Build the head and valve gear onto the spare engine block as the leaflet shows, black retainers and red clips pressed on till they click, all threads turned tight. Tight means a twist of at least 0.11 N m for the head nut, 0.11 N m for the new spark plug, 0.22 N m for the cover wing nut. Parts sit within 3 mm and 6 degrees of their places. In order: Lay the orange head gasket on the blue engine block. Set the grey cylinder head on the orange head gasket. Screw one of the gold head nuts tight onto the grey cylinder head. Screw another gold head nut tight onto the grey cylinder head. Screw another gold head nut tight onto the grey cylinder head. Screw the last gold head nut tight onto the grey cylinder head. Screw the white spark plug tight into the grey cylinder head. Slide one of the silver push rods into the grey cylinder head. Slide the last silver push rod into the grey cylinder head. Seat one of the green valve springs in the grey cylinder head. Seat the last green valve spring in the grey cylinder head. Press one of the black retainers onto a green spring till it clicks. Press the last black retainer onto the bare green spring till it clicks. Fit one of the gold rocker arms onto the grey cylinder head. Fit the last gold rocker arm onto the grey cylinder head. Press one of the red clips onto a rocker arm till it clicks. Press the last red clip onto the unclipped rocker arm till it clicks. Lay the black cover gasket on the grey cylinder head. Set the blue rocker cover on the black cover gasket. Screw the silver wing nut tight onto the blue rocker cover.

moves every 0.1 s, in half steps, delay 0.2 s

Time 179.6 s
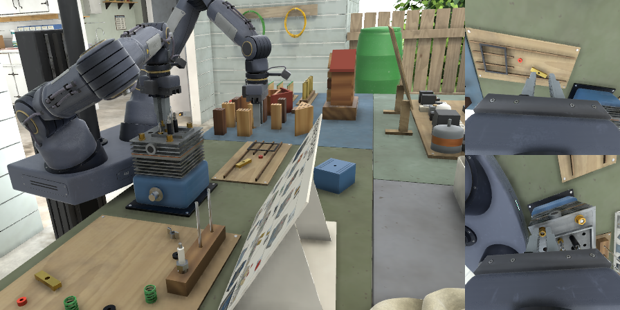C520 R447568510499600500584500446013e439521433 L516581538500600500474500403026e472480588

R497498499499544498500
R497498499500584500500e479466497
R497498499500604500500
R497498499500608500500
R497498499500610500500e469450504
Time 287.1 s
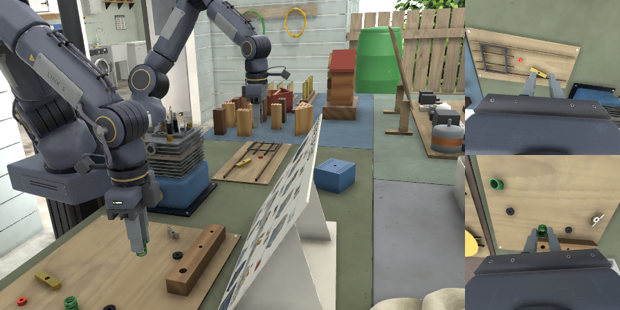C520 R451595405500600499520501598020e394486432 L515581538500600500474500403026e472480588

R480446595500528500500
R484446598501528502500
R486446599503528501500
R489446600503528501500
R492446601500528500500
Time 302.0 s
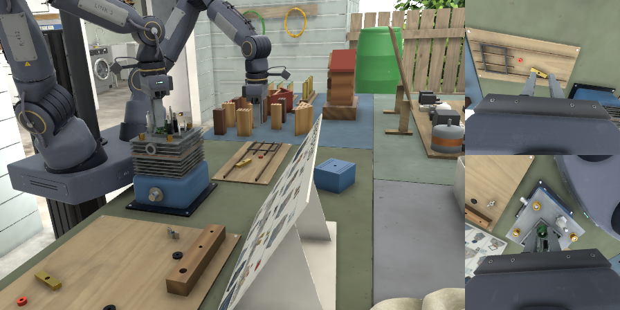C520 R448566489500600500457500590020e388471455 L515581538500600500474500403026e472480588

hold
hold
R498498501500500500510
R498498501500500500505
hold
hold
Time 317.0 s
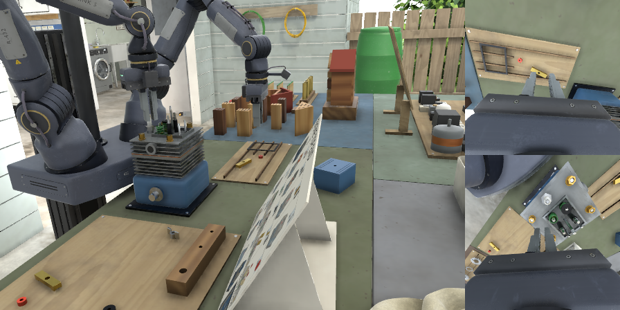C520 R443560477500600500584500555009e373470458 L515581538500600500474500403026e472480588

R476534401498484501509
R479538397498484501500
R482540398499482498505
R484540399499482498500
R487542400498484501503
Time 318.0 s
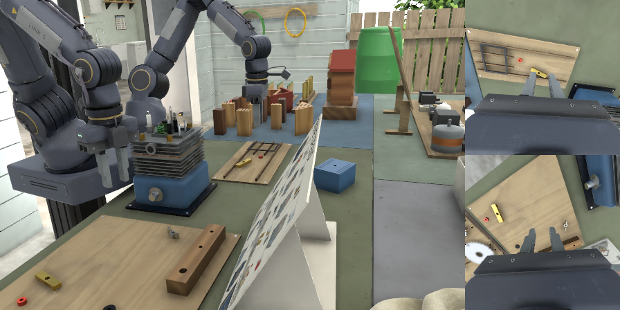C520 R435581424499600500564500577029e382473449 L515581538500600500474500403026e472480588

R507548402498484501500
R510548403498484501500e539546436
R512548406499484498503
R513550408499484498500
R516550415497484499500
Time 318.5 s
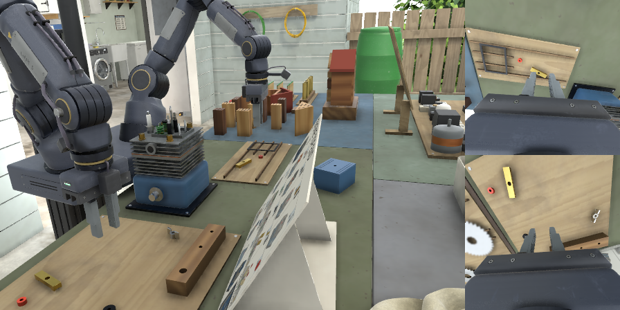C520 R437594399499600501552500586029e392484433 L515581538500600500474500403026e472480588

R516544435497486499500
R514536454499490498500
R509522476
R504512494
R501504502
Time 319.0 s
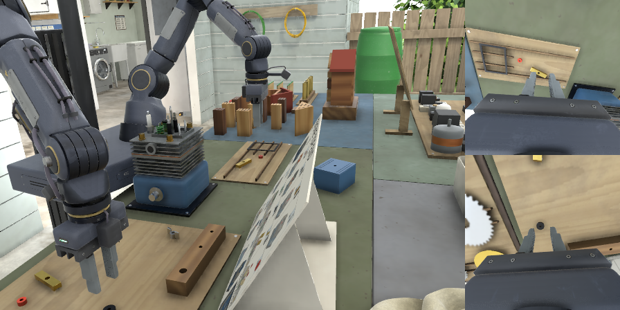C520 R441605381500600501541499591032e398496423 L515581538500600500474500403026e471480588

R499504503
hold
hold
hold
R498516501
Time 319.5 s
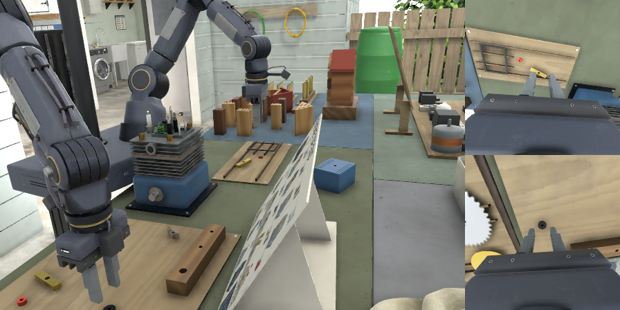C520 R441607380500600500541500591032e399497422 L515581538500600500474500403026e472480588

R498536501
R498544501
R500538500
R498522501
R499510503
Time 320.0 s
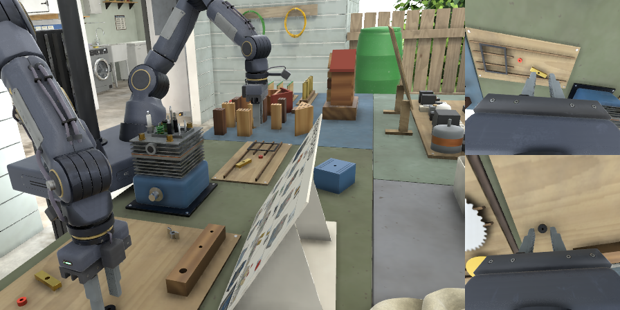C520 R441614380500600500541500591032e401501420 L515581538500600500474500403026e472480588

hold
hold
R500498500500500500468
hold
hold
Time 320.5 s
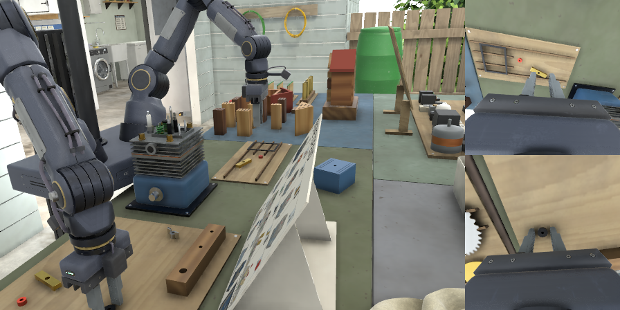C520 R441616380500600500541500591032e401502419 L515581538500600500474500403026e472480588

R499498503
hold
hold
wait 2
R498478505500498500500
R500458513500496500500
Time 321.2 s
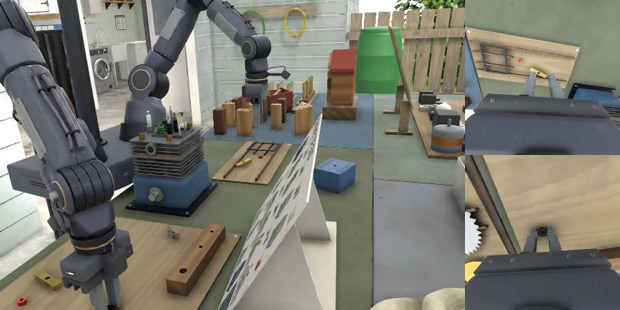C520 R441616380500600500541500591021e401502419 L515581538500600500474500403026e472480588

R503442540498490501500
R505438568500484500500
R505436586500480500500
R504438591500478500500
R506438594501478502500
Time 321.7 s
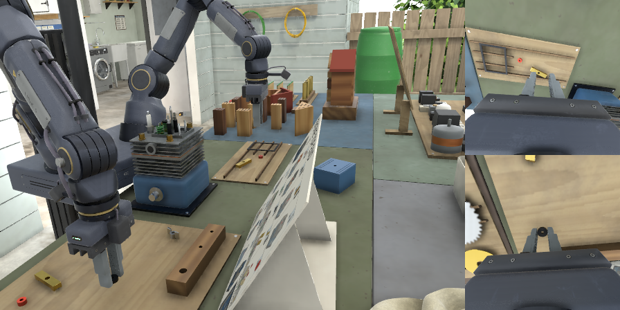C520 R442603392500600500532500595021e397490428 L515581538500600500474500403026e472480588

R505442592501478502500
R506442594502478499500
R506444594502478499500
R506444594501478502500
R505444597501478502500
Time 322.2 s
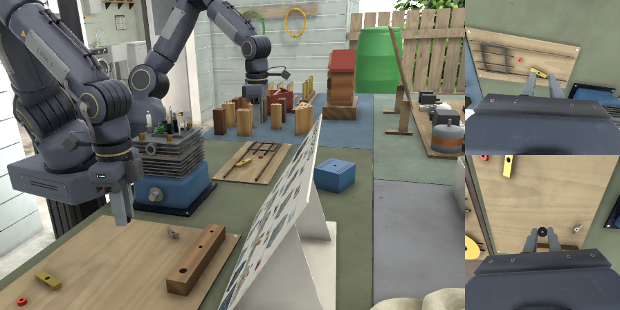C520 R444588416501600500512500599021e389478441 L515581538500600500474500403026e472480588

R505444597500480500500
R505444597502478499500
R507446596502478499500
R507448596502478499500
R507448596501480502500
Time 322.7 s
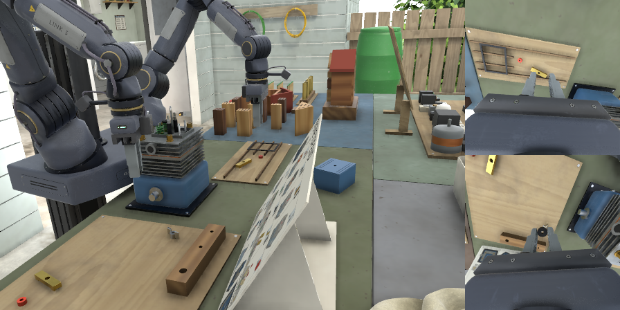C520 R445574441500600500492501600021e380472451 L515581538500600500474500403026e472480588

R506448599501478502500
R506448599500478500500
R506448599502478499500
R506450599502478499500
R507452600503478501500
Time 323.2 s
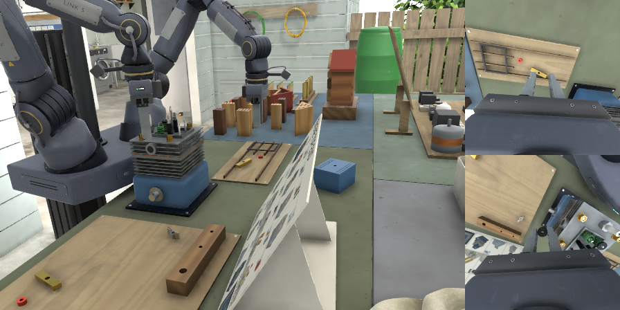C520 R447560466500600499473501596021e376470456 L515581538500600500474500403026e472480588

R507458596501480502500
R506468590500482500500
R503498558502488499500
R500524529502494499500
R497524508
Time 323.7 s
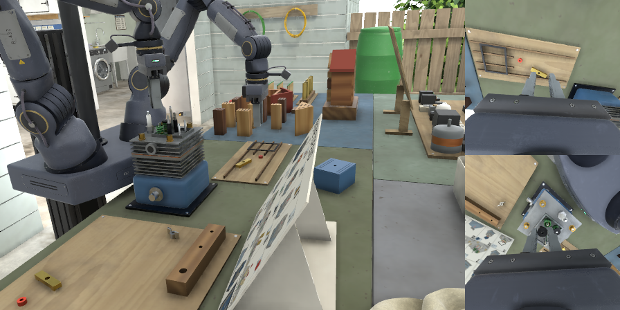C520 R449552489500600499458501591021e381470457 L515581539500600500474500403026e472480588

hold
hold
hold
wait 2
R499500498
hold
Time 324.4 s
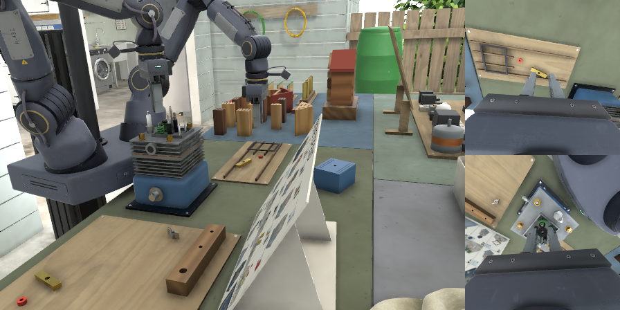C520 R448555490500600500457500590021e382470457 L515581538500600500474500403026e472480588

hold
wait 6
R498512501
R498526501
R496530502
R496528502
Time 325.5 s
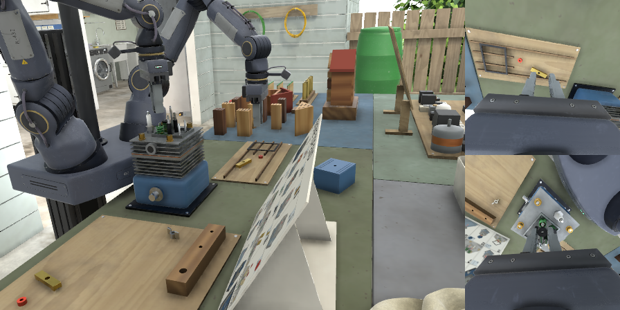C520 R449557490500600500457500590021e384470457 L515581538500600500474500403026e472480588

R498524501
R497518499
R497510499
hold
hold
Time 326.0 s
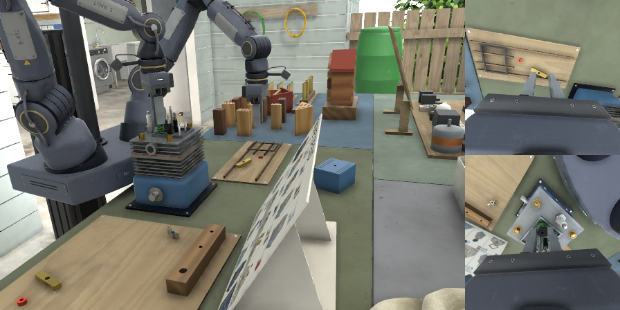C520 R448564490500600500457500590021e386470457 L515581538500600500474500403026e472480588

hold
R498498501500500500510
R498498501500500500505
hold
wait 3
R498496501
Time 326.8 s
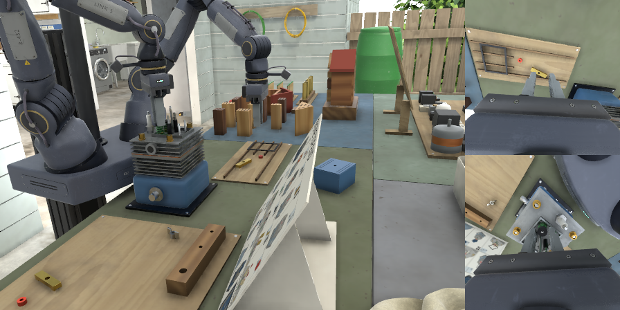C520 R449564490500600500457500590026e386470457 L515581538500600500474500403026e472480588

R497490499
R497488499500500500484
hold
hold
hold
hold
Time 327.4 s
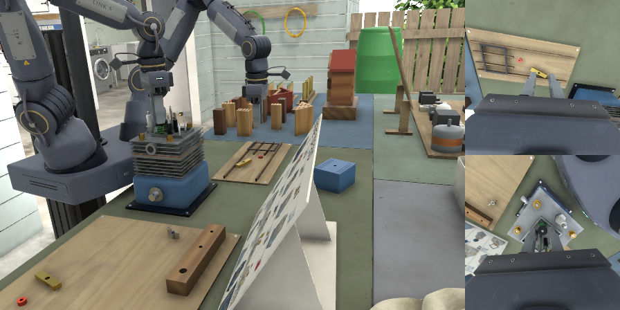C520 R448562490500600500457500590013e386470457 L515581538500600500474500403026e472480588

R498498501
R498502501
R498512501
R498518501
R497520499
R497522499
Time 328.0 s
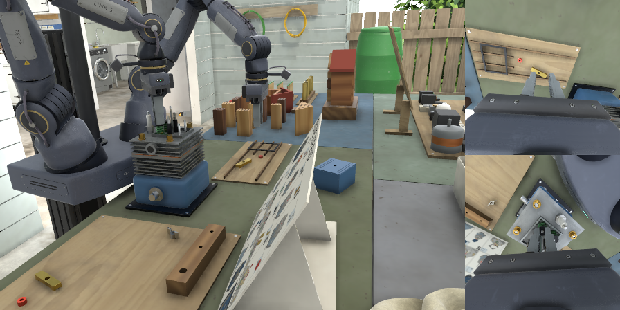C520 R449563490500600500457500590009e386470457 L515581538500600500474500403026e472480588

hold
hold
hold
R497500497
R492482488500504500500
R478480457500516500500
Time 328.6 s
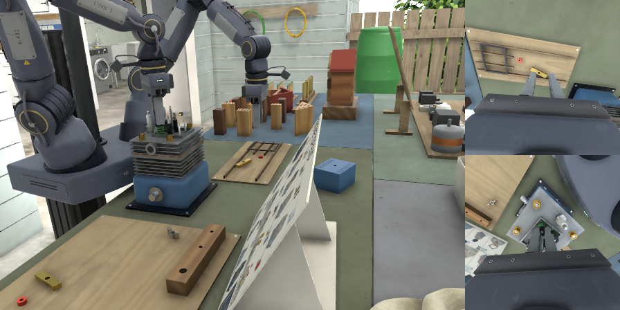C520 R449563490500600500457500590009e386470457 L515582539500600500474500403026e472480588

R463492425500526500500
R454514405500530500500
R453528403500530500503
R454536405500530500500
R457538407500530500506
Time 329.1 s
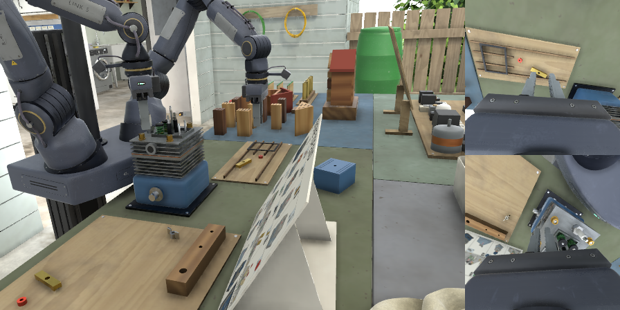C520 R440564471500600500476500597009e372470457 L515581538500600500474500403026e472480588

R457538407498530501500
R456542406497530499509
R458544409497530499500
R457544407498532501504
R458544409498530501500
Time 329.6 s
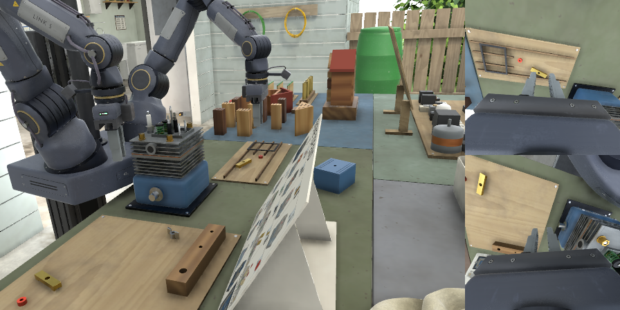C520 R430575446500600500504500600018e367470458 L515581538500600500474500403026e472480588

R459546411498530501503
R458548409500530500500
R459548411500530500500
R458550409497530499500
R460552413497530499500
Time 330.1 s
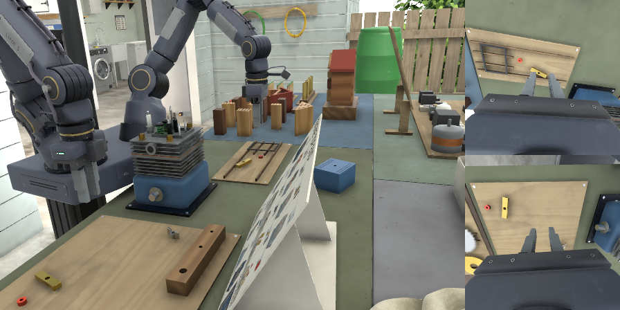C520 R419588423500600501531499595025e374472451 L515581538500600500474500403026e472480588

R461554415498530501500
R463552420498530501500
R470548435498524501500
R480538456499518498500
R490526478
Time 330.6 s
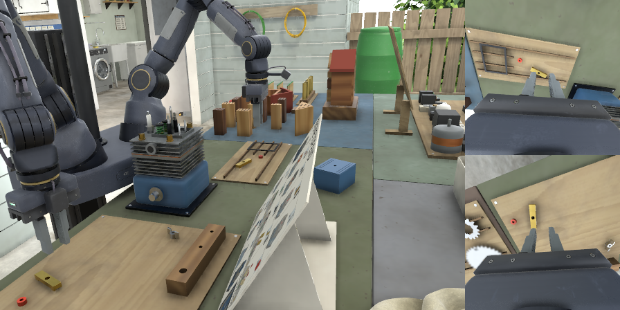C520 R410602401500600500554500584025e382479438 L515581538500600500474500403026e472480588

R496512495
R499504503498500501500
R499502503
hold
hold
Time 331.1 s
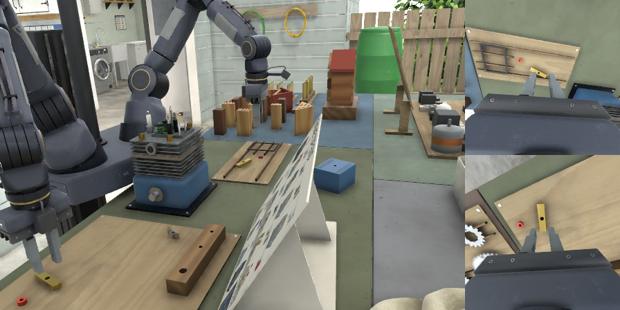C520 R409606398500600500558500581025e384482435 L515581538500600500474500403026e472480588

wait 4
R499498503
hold
hold
R499500503
R499502503
R499518503
R498536501
R498544501
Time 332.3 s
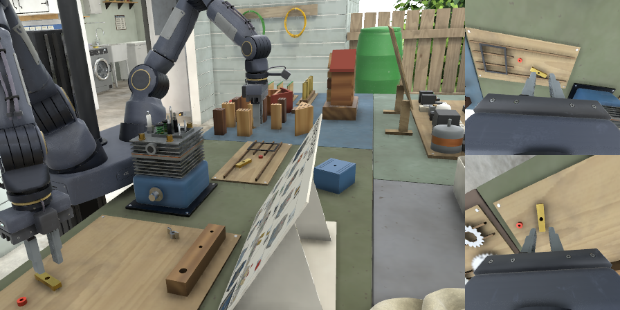C520 R409607399500600500558500581025e385483434 L515581538500600500474500403026e472480588

R498540501
R498524501
R498510501
hold
hold
